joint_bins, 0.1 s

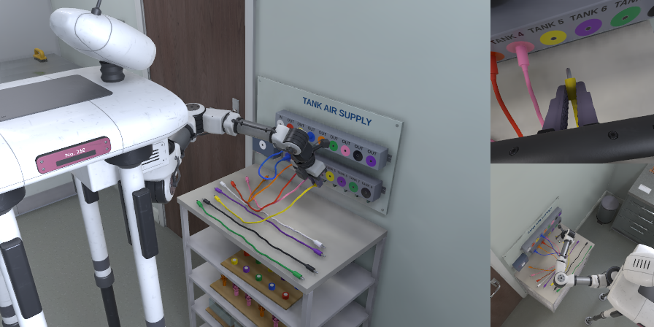R joints -42 96 90 114 -65 -78 -74, 792 -118 154, 52 -1 -85, -3 -100 0, 12. Torso joints 658. Base. Camera -256 -932 924, 59 66 -47, 75 -66 0

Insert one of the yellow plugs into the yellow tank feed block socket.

130 128 130 122 128 131 130 0 129 128 128 128
